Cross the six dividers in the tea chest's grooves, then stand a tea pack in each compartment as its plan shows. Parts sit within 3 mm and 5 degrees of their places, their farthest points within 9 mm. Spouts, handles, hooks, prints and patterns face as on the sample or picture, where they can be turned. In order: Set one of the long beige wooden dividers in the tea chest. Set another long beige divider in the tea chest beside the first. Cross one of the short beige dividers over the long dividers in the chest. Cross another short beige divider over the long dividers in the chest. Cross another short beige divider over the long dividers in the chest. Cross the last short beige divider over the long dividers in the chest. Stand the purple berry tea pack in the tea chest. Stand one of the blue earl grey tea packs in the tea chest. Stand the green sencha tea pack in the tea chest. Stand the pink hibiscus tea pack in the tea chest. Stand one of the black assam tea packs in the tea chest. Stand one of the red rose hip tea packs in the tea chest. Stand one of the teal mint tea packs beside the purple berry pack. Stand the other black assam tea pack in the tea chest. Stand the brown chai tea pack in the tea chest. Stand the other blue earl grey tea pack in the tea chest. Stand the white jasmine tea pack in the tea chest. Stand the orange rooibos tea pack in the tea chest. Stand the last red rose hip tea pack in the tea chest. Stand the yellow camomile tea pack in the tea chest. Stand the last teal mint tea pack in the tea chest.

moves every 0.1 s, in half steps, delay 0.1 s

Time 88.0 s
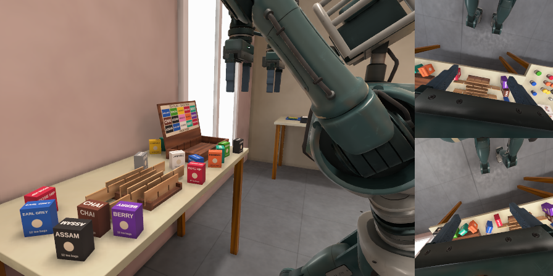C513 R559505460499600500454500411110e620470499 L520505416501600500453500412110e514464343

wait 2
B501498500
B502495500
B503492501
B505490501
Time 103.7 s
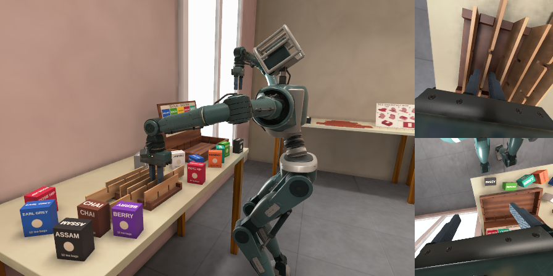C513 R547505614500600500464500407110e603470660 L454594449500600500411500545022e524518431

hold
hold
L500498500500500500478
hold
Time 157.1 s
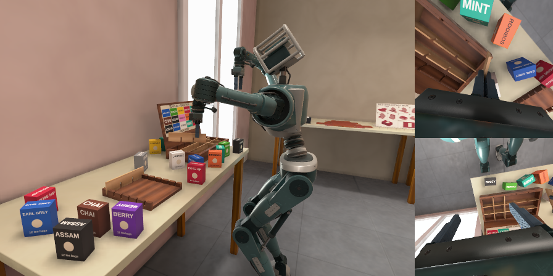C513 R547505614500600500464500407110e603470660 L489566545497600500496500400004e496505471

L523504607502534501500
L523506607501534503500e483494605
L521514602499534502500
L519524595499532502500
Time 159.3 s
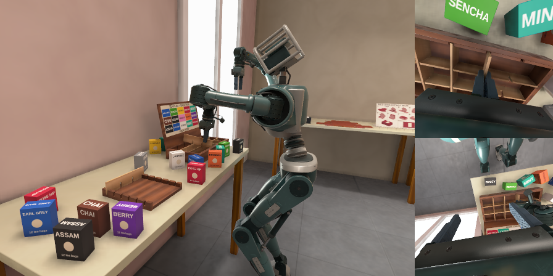C513 R547505614500600500464500407110e603470660 L497583578492600503457500410004e491512504

L500510500497500492500
L499512502495500490500
L497516501495500490500
L497522501495500492500
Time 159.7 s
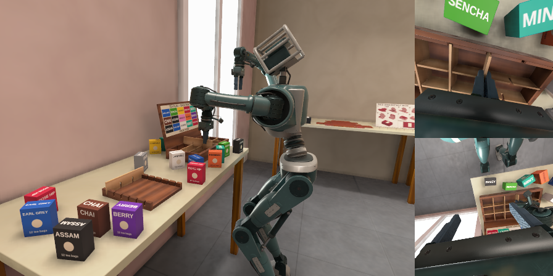C513 R547505614499600500464500407110e603470660 L497585578498600501457500410004e491514505

L497528501496500494500
L498532499498500495500
L498532499
L498532499
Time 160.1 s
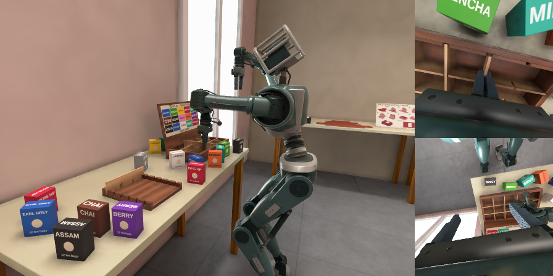C513 R547505614499600500464500407110e603470660 L497591578501600499457500410004e491517507

L500528500497500497500
L498522499
L498516499
hold
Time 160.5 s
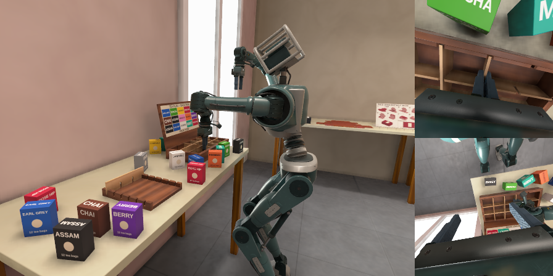C513 R547504614499600500464500407110e603470660 L497593578501600499457499410004e491519507

hold
L498516499499500497517
hold
hold
hold
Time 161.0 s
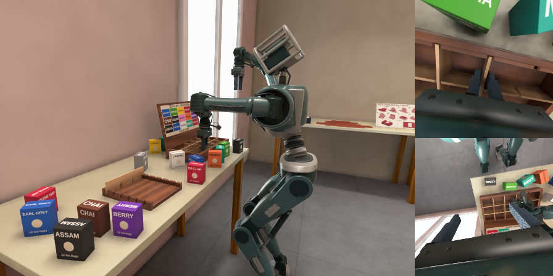C513 R546505614500600500464500407110e603470660 L496595578502600498457499410021e491520508

hold
hold
L500484500
L500456500e501472498
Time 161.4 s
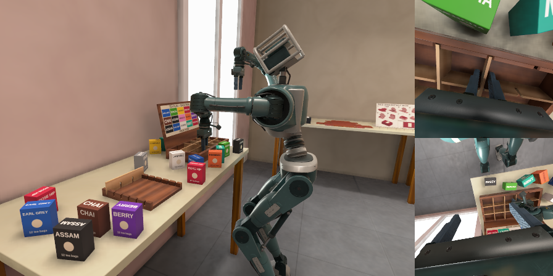C513 R547505614500600500464500407110e603470660 L497594578502600498457499410021e491519507

L494434489500494500500e500458483
L482428469500484500500
L465442446500474500500
L450464425500466500500
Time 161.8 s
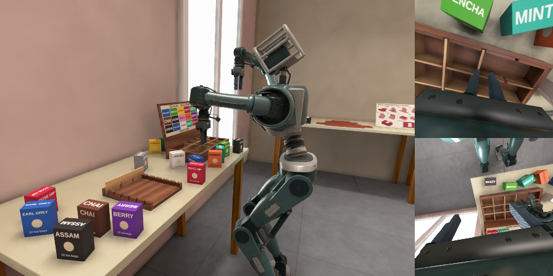C513 R547505614499600500464500407110e603470660 L492580572502600499467499406021e491511499

L443486414500464500500
L441494409499462502500
L439498408499462502500
L441500409499462502500e515498427
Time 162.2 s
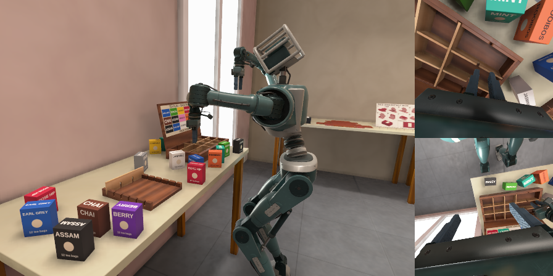C513 R547505614500600500464500407110e603470660 L480578553501600499494499400021e492511481

L441500409499462502500e518498430
L440498411500464500500e520500437
L440500411500464500500
L441500409499462502500
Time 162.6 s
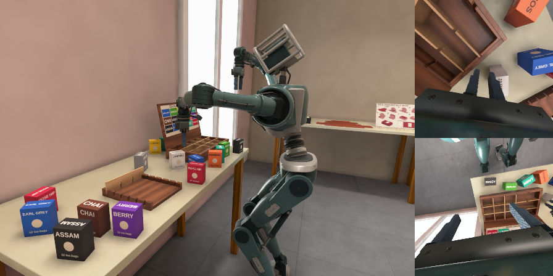C513 R547505614500600500464500407110e603470660 L467578534501600500522500402021e496511467

L439500408499462502500
L441500409500462500500
L441500409500462500500
L440500411499464502500
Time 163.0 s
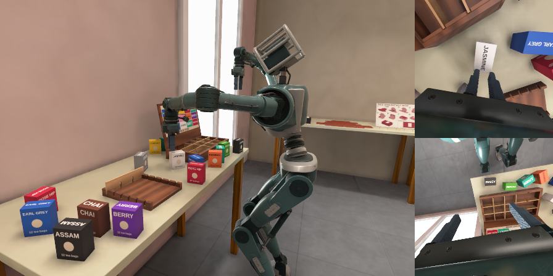C513 R547505614499600500464500407110e603470660 L454578514501600500549500413021e501513457

L441500409499462502500e512500479
L441500409499462502500e510498485
L439498408499462502500
L440500411499464502500
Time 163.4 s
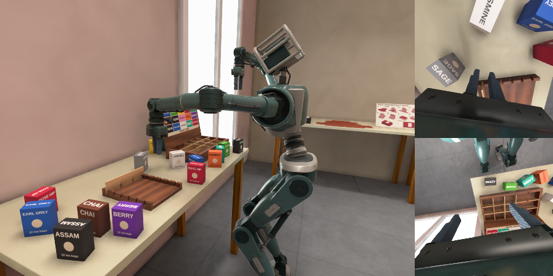C513 R547505614499600500464500407110e603470660 L441578494500600500571500430021e503513454

L441504413501464503500
L445508415502464501500
L454514431500470500500
L469522454499480502500
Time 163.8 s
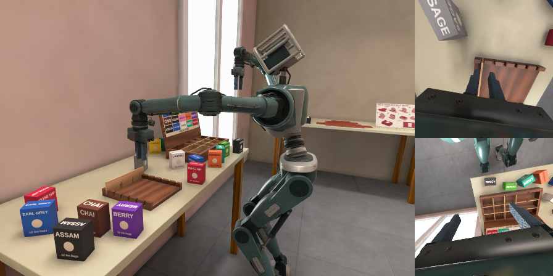C513 R547505614499600500464500407110e603470660 L429580476500600501587500450021e501516456

L483522478499490502500
L495514492
L498506499
L500502500
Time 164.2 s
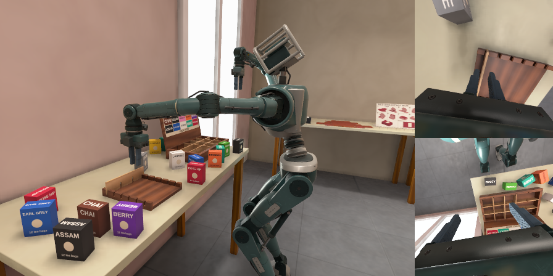C513 R547505614499600500464500407110e603470660 L427583473499600500589501454021e500518457

hold
hold
hold
L498516499
L496532500499500497500
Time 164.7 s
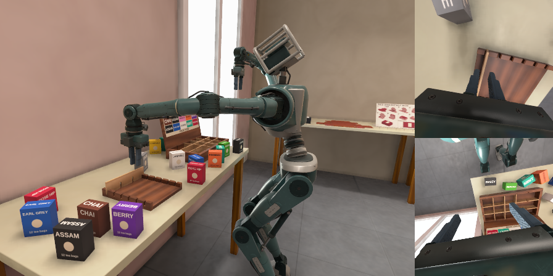C513 R547505614499600500464500407110e603470660 L427584473499600500589501454021e500518458

L496542500
L497540501
L501530498
L500520500
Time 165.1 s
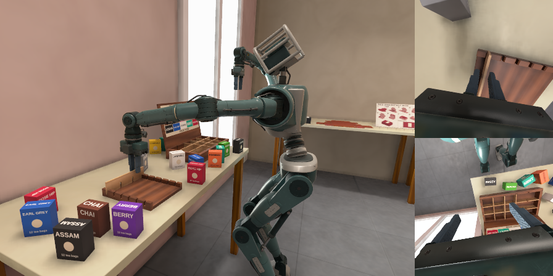C513 R547505614500600500464500407110e603470660 L427592473501600500589499454021e498522460

L500508500
hold
hold
L500500500500500500479
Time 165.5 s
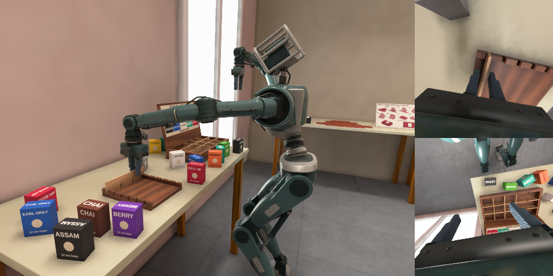C513 R547505614500600500464500407110e603470660 L427593473500600500589499454021e498523460

hold
hold
hold
hold
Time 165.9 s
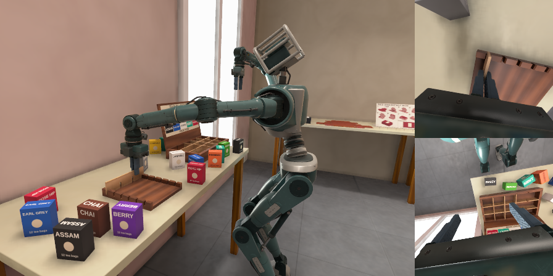C513 R547505614500600500464500407110e603470660 L427593473500600500589499454004e498523460

hold
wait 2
L500486500
L500470500
L500446500500506500500
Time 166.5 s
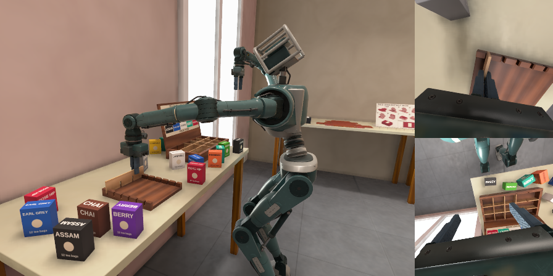C513 R547505614500600500464500407110e603470660 L427590473501600500589499454004e499521460

L505430504500514500500
L518418513500526500500e518458477
L534414528500534500500e522454470
L554430542500536500500
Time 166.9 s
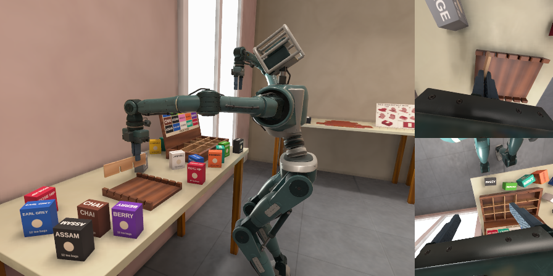C513 R547505614500600500464500407110e603470660 L430574477500600500580500440004e502513455

L569452554500538500500
L575474561500538500500
L579486567500538500500
L580496571500536500500
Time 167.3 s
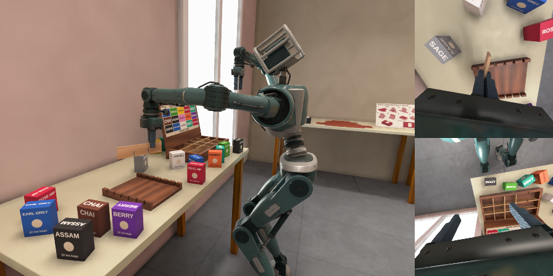C513 R547505614500600500464500407110e603470660 L446566489499600500560500420004e508510447

L578500575500538500500
L573502577500538500500
L569502582500538500500e495490509
L566502585501538498500
